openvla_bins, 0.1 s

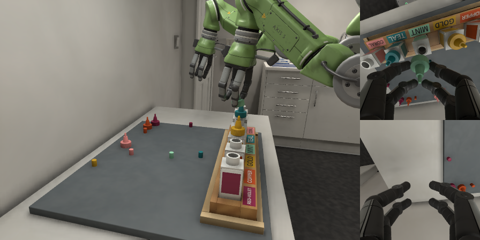R 76 -183 1055, -22 88 43, -40 31 -86, 33, tips 18 -24 146, 18 24 146, -18 24 147, -18 -25 147. L 143 -60 708, -14 91 39, -53 27 -81, 29, tips 18 22 146, 18 -23 146, -18 -11 143, -18 11 143. Base. Camera 355, 2 -95 -31

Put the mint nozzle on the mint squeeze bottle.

128 128 128 128 128 128 66 128 128 128 128 128 128 128 128 128 128 128 128 128 133 129 127 126 127 27 128 129 128 128 128 128 128 126 128 128 130 128 128 128 128
